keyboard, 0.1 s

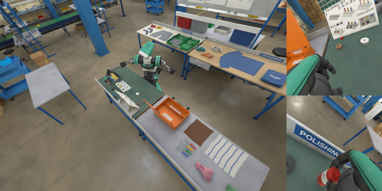R -860 1540 1638, 0 100 0, -82 0 -57, 31, tips 15 23 124, 24 69 125, 6 69 125, -10 42 56, -22 42 51. L 25 1473 1493, -20 98 -1, 43 9 90, 23, tips 15 -21 124, 15 -73 125, 6 -43 74, -10 -40 66, -21 -39 60. Base. Camera 1656, -9 78 62, 99 12 0

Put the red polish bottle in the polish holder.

R> d7 r5 s5 q1 x15 L> x1
